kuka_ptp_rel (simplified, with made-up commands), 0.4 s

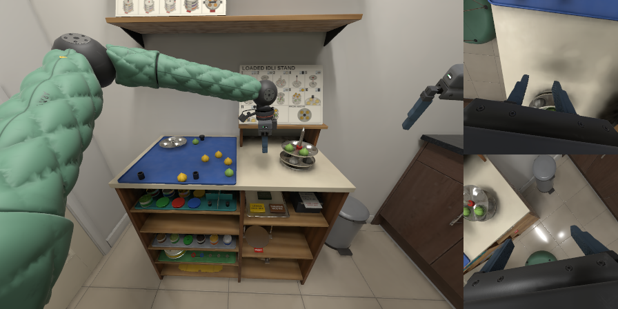R joints 139 69 -104 126 -76 99 -110, 571 -360 281, 33 -9 -94, -26 -97 0, 110. L joints 122 29 -114 103 117 -72 -21, 738 20 109, 1 -10 -99, 100 8 1, 46. Torso joints 453. Base. Camera 149 19 398, 85 20 -49, 23 -97 0

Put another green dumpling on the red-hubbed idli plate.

R: PTP_REL {A1 0.00, A2 0.01, A3 0.00, A4 -0.07, A5 0.01, A6 0.02, A7 -0.07}
L: PTP_REL {A1 2.20, A2 8.38, A3 -2.47, A4 9.37, A5 -3.28, A6 -2.12, A7 -6.64}
